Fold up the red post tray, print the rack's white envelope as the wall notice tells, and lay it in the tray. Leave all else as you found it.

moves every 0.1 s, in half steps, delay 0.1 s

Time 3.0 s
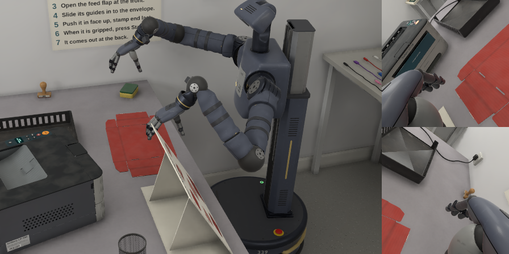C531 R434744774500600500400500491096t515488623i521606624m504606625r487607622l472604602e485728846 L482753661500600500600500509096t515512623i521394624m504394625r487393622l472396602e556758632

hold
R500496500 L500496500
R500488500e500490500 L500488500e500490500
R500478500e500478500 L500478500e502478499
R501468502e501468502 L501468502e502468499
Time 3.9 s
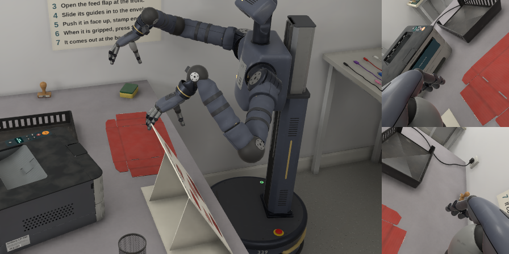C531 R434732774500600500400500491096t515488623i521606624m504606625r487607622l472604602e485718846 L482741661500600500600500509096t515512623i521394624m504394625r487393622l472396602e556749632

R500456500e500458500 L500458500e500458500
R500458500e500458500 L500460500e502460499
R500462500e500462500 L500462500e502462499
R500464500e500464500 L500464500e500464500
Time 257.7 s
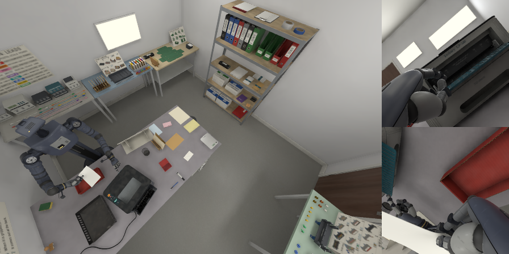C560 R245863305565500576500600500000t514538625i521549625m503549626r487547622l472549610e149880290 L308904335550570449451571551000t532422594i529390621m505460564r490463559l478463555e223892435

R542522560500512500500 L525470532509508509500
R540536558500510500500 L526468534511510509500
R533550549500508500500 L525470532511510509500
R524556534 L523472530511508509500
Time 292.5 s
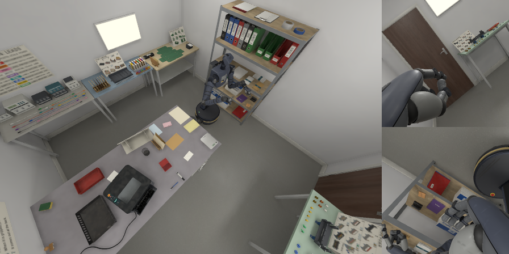C560 R673837562581500559500600500053t515513625i521580625m504581625r488581622l473583609e580862560 L746857599526583450457556571000t532422594i529390621m505460564r490463559l478463555e707891687

B552501492
B555500489
B557500488
B559500489
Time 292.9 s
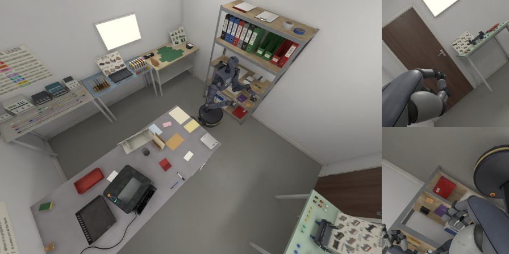C560 R684837546582500557500600500053t515513625i521580625m504581625r488581622l473583609e589862549 L758857581524583450459556572000t532422594i529390621m505460564r490463559l478463555e719891672

B562500488
B564500486
B566500486
B567500485
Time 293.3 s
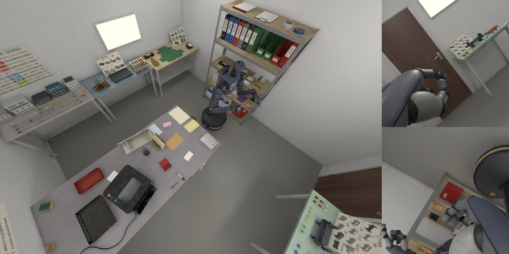C560 R697837524584500554500600500053t515513625i521580625m504581625r488581622l473583609e602862530 L773857556522583449462556574000t532422594i529390621m505460564r490463559l478463555e737891649

B569500484
B571500483
B572499483
B572499482
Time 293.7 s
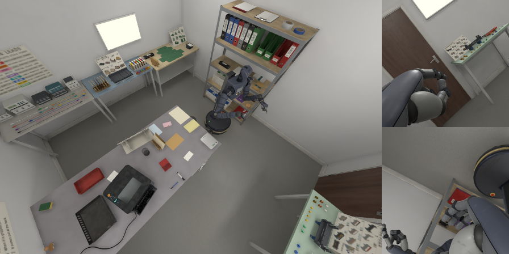C560 R712837495587500549500600500053t515513625i521580625m504581625r488581622l473583609e620862503 L790857523520583448465556576000t532422594i529390621m505460564r490463559l478463555e762891614

B573499484
B574499485
B575499484
B575499484
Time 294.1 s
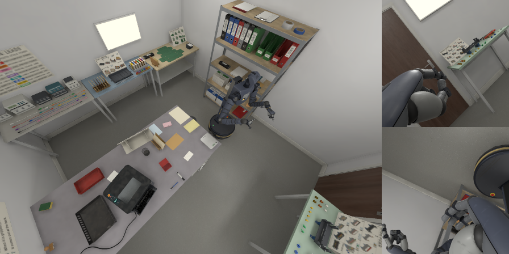C560 R725837467589500545500600500053t515513625i521580625m504581625r488581622l473583609e633862479 L804857491517583447469556577000t532422594i529390621m505460564r490463559l478463555e780891583

B575499484
B575499484
B574499484
B574499484
